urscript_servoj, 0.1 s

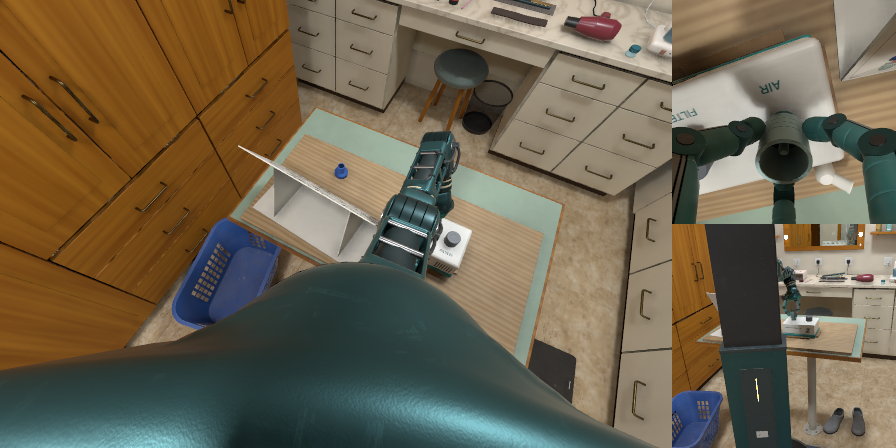R joints 16 46 37 -26 -114 -42, 519 -175 141, 0 0 -100, 93 37 0, 35, tips 0 -26 152, 22 13 152, -23 13 152. Torso joints 813. Base. Head 9 63. Camera 94 9 894, 45 7 -89, 15 -99 0
servoj([0.2855, 0.7993, 0.6446, -0.4515, -1.9835, -0.7356])
rq_move(194)
set_thumb([0.000, -0.026, 0.152])
set_index([0.022, 0.013, 0.152])
set_middle([-0.023, 0.013, 0.152])
set_torso([0.813])
set_base([0.000, 0.000, 0.0000])
set_head([0.1499, 1.0980])

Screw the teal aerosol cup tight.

servoj([0.2676, 0.7507, 0.7433, -0.5351, -1.9563, -0.9083])
rq_move(192)
set_thumb([0.000, -0.027, 0.152])
set_index([0.023, 0.013, 0.152])
set_base([0.000, 0.000, 0.0001])
